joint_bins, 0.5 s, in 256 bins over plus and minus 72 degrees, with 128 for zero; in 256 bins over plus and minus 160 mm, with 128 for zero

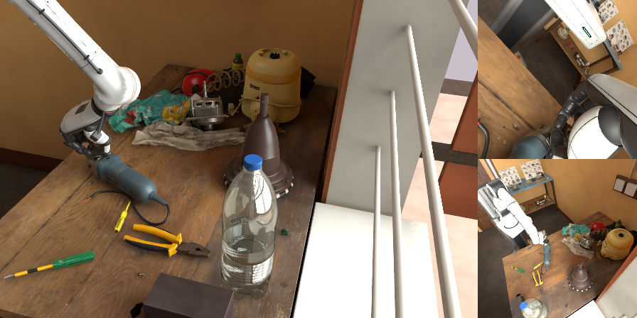R joints 5 37 105 0 86 152, 485 55 823, 11 26 -96, -92 40 0, 0, tips 24 56 155, 26 77 157, 9 62 91, -14 58 81, -31 59 74. Torso joints 534. Base. Camera 711 -999 1511, 14 81 -56, 99 -15 3

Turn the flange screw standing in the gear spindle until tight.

116 135 115 94 146 97 0 128 125 129 128 131 128 128 128 131 128 127 132 128 128 131 128 128 128 128
